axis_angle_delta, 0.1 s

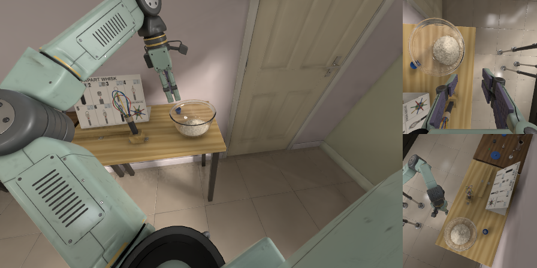R 689 -152 315, -5 -15 -99, -96 27 1, 51. Base. Camera 230 -37 542, 65 -33 -69, -45 -89 0

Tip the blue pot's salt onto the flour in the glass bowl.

position: 5.8 -1.6 -1.9; rotation: -0.55 0.00 0.84 10.2; gripper: 6.4
base: 0.0 0.0 0.0
